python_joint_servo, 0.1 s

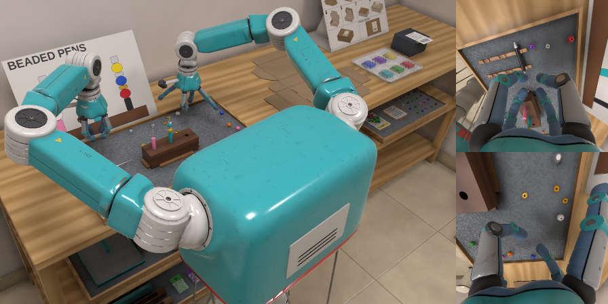R joints 111 41 -109 75 120 -71 101, 553 -157 100, 0 -1 -100, 59 -81 0, 23, tips 0 -18 111, 96 0 109, 0 18 111, -95 0 110. L joints 101 48 -83 81 -75 87 79, 537 173 149, -1 -1 -100, 89 45 -1, 24, tips 0 19 123, 18 0 123, 0 -18 123, -18 0 123. Torso joints 335. Base. Camera -418 564 930, 56 -52 -65, -65 -76 6
right.servo_j([1.940, 0.708, -1.895, 1.317, 2.089, -1.234, 1.764])
right.gripper.move(0.023)
right.move_thumb(0.000, -0.018, 0.111)
right.move_index(0.096, 0.000, 0.109)
right.move_middle(0.000, 0.018, 0.111)
right.move_ring(-0.095, 0.000, 0.110)
left.servo_j([1.763, 0.839, -1.448, 1.409, -1.303, 1.525, 1.387])
left.gripper.move(0.024)
left.move_thumb(0.000, 0.019, 0.123)
left.move_index(0.018, 0.000, 0.123)
left.move_middle(0.000, -0.018, 0.123)
left.move_ring(-0.018, 0.000, 0.123)
torso.move(0.335)
base.move(0.000, 0.000, 0.000)

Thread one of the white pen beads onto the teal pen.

right.servo_j([1.905, 0.667, -1.911, 1.227, 2.094, -1.220, 1.868])
right.move_middle(0.000, 0.019, 0.111)
right.move_ring(-0.097, 0.000, 0.108)
left.move_index(0.019, 0.000, 0.123)
left.move_middle(0.000, -0.019, 0.123)
left.move_ring(-0.019, 0.000, 0.123)
